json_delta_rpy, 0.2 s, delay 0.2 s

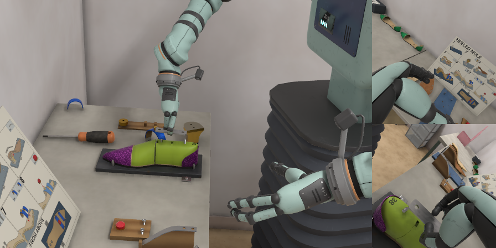R 364 -207 103, 0 0 -100, 28 96 0, 8, tips 15 24 91, 15 52 92, 5 37 53. L 352 343 313, 40 -84 -36, -80 -51 31, 81, tips 13 10 103, 18 -89 104, 3 -89 105. Base. Camera 624 959 769, -22 -85 -47, -97 23 5

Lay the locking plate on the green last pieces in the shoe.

{"right": {"position": {"x": -4.0, "y": 0.8, "z": -8.0}, "rotation": {"roll": 0.2, "pitch": 0.2, "yaw": 0.8}, "grip": 0.00}}
